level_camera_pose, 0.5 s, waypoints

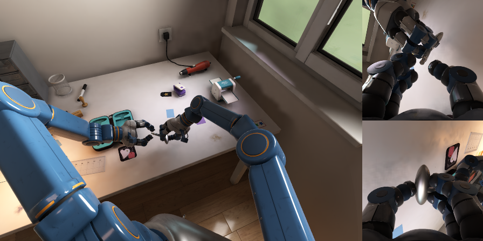R -60 686 477, -65 75 -10, -74 -66 -12, 15, tips 0 -20 115, 16 18 117, -15 18 117. L -140 651 468, 85 41 33, -11 76 -64, 16, tips 0 20 116, 15 -18 117, -15 -18 117. Camera 753, 0 77 64, 100 0 0
R485672369435575490426434488015t500500500i500500500m500500500 L465663367585541533489576436016t500500500i500500500m500500500

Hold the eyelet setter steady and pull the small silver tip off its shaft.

R485671369435575490426434488001t500515491i499488493m500488493 L466663367t500499500i500501500m500501500
